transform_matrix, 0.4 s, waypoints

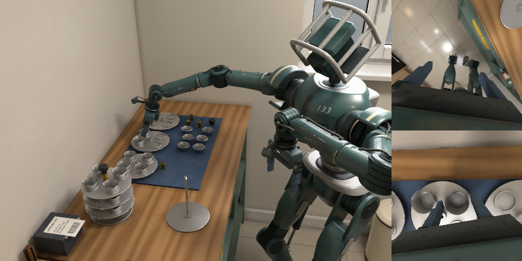R 505 -671 52, 29 -17 -94, -46 -89 2, 64. L 329 126 235, 0 0 -100, 0 -100 0, 110. Base. Camera 1014 917 1021, -38 -77 -51, -89 46 -4
right matrix: 0.838 -0.465 0.286 0.505 -0.433 -0.885 -0.168 -0.671 0.331 0.017 -0.943 0.052; gripper: 0.064
left matrix: 1.000 0.000 -0.001 0.329 0.000 -1.000 -0.001 0.126 -0.001 0.001 -1.000 0.235; gripper: 0.110
base: 0.000 0.000 0.000

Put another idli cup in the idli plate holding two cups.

right matrix: 0.842 -0.457 0.288 0.494 -0.426 -0.889 -0.166 -0.654 0.332 0.017 -0.943 0.078
